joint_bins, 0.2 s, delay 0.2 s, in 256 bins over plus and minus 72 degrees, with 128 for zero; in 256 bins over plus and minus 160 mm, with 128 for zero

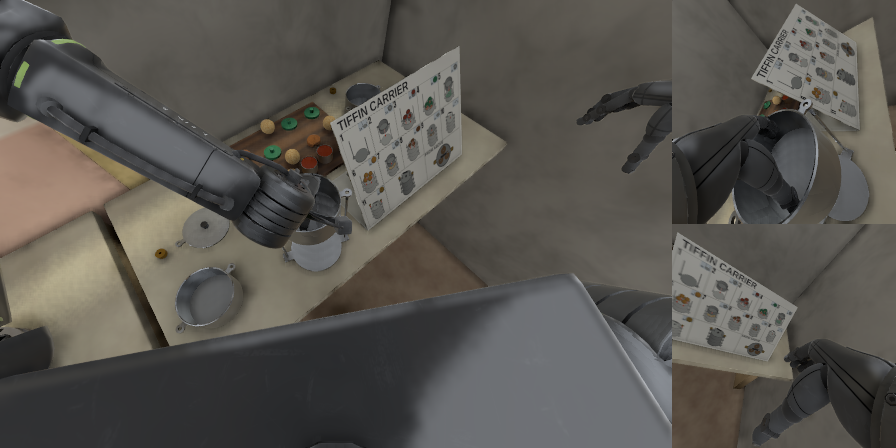R joints -66 63 94 126 90 -81 9, 322 -467 336, 0 0 -100, 100 0 0, 81, tips 13 -11 103, 18 89 104, 3 90 105, -11 90 102, -24 88 86. L joints 118 13 -121 139 53 -70 122, 354 -6 206, 0 0 -100, -97 25 0, 81, tips 2 6 103, 18 -100 98, 3 -100 104, -8 -34 56, -18 -33 50. Torso joints 763. Base. Camera 115 -13 613, 45 -8 -89, -17 -98 0

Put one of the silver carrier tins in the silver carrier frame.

128 128 128 128 128 128 128 255 128 128 128 128 128 128 128 128 128 128 128 128 128 128 128 127 127 127 127 128 127 129 255 128 128 128 128 128 128 128 128 128 128 128 128 128 128 128 128 128 128 128
